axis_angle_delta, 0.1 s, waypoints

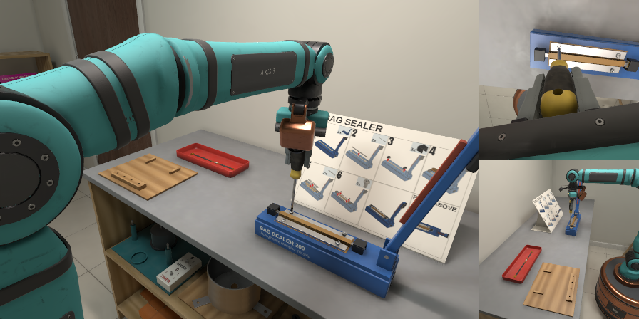R 609 -186 221, 0 0 -100, 6 -100 0, 33. Base. Camera -42 -281 518, 85 32 -42, 36 -93 2

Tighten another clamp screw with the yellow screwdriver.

position: 0.0 0.0 0.4; rotation: 0.01 0.01 -1.00 6.4; gripper: 2.3
base: 0.1 0.1 0.0
